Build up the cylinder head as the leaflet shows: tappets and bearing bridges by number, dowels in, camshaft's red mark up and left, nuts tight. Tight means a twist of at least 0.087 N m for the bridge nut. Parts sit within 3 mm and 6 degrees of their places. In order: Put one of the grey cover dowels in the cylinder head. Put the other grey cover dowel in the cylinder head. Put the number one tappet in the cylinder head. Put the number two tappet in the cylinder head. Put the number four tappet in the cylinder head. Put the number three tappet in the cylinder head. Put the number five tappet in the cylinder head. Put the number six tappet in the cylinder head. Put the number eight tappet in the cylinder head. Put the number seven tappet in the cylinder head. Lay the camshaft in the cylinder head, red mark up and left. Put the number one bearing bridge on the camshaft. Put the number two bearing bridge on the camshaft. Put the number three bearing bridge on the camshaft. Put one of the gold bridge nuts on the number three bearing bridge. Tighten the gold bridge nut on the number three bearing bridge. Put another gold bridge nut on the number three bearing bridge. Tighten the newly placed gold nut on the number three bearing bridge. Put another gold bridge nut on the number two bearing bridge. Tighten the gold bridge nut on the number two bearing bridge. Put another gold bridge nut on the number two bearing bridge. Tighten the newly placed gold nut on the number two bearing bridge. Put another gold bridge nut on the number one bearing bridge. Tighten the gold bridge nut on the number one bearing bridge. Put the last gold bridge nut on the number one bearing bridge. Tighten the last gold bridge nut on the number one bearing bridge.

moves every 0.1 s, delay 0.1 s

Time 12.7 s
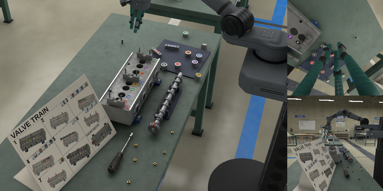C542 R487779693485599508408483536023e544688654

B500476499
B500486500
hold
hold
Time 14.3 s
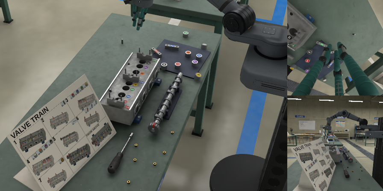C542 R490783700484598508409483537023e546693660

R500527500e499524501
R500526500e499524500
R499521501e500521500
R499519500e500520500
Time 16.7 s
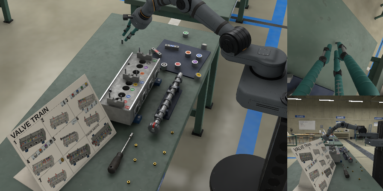C542 R474815728452583528428444541023e547728669

R492506510502501504500
R497501504
hold
hold
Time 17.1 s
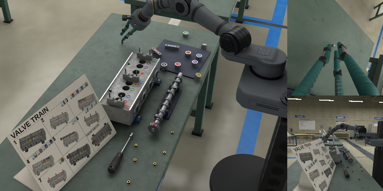C542 R471817732449580531431440541023e547734671

hold
hold
R495508503
R491514505
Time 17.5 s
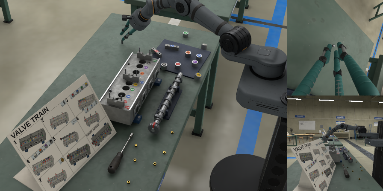C542 R470818732448580531431440541023e546736671

R491515505
R493510504
R497505502
hold
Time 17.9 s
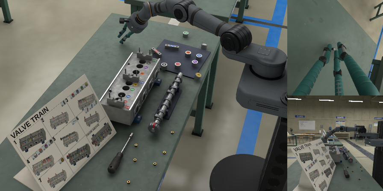C542 R467823734449580531431440541023e545743673

hold
R500500500500500501484
hold
hold
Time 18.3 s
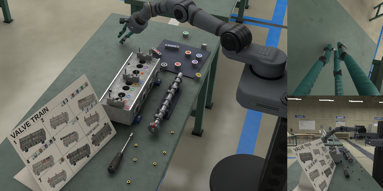C542 R467823734448580531432439541023e546743673

hold
hold
hold
hold
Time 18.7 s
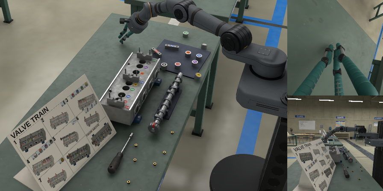C542 R467823734448579531432439541012e546743673

hold
hold
hold
hold
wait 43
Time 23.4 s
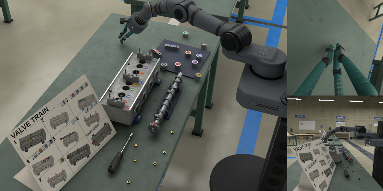C542 R467823734448579531432439541011e546743673

hold
R503493492500495498500
R507487484499491497500
R511489477499488497500
R513496474499486497500
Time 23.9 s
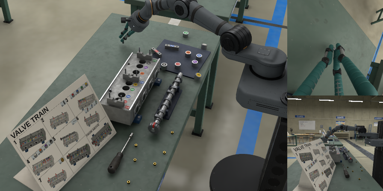C542 R470819728447581525426441533011e547734672

R514500473498485497500
R514500472498484498500
R514500473499484499500
R513500472499484499500
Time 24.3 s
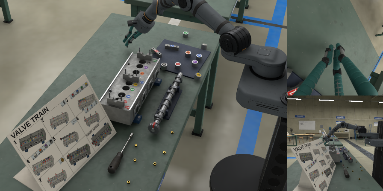C542 R476819716445582512419443515011e550726671

R513500472499484499500
R513499472498484499500
R514500473498484500500
R514500473499484501500
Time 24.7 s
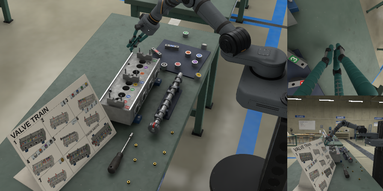C542 R481818706444583499417444499011e553722670

R513500472499485502500
R513500472499485502500
R512503475499486502500
R510505479499488502500
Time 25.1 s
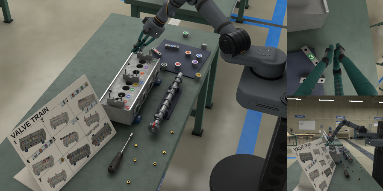C542 R488818693443581485422441479011e556719669

R506507487499492502500
R503509496
R501510500
R500509500
